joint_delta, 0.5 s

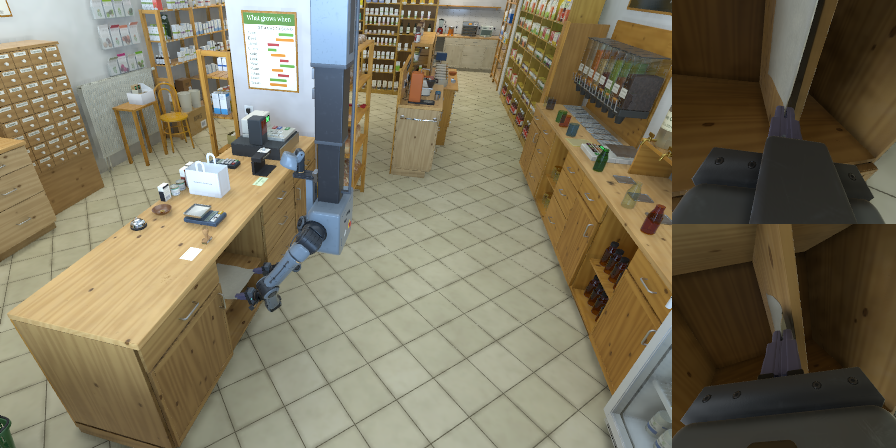R joints 39 14 -124 58 63 -49 -15, 535 -104 431, 96 0 -27, -27 0 -96, 2. L joints 40 19 -123 61 65 -47 -15, 534 147 432, 96 1 -27, -27 -1 -96, 2. Torso joints 159. Base. Camera -434 1658 2050, 20 -82 -54, -97 -25 2

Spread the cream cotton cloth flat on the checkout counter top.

R578673609884330369424498 L603675575881297359469498 B500500500
